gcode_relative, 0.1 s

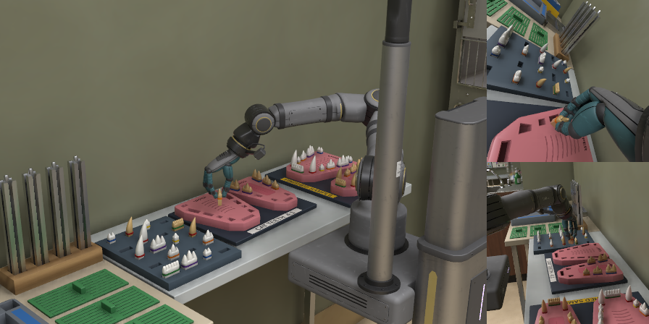R 438 156 895, -1 0 -100, 61 79 -1, 8, tips 13 27 105, 17 48 105, 4 48 105. Base. Camera -822 1307 1605, 67 -66 -34, -70 -71 0

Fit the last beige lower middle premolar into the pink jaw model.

G91 G1 X2.1 Y-20.1 Z0.0 A0.0 B-0.1 C5.5 S0.0
